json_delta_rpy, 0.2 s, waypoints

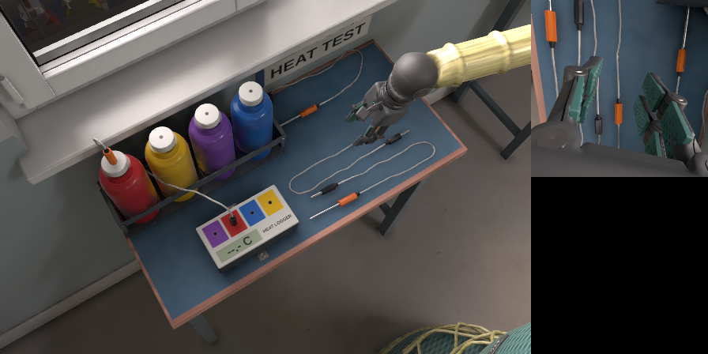R 704 -187 141, 22 17 -96, 86 -50 11, 49. Base. Camera 449 388 1195, 28 -29 -92, -71 -70 0

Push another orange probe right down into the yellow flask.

{"arm": {"position": {"x": -7.7, "y": -49.8, "z": -15.0}, "rotation": {"roll": -5.8, "pitch": 7.2, "yaw": 7.9}}}
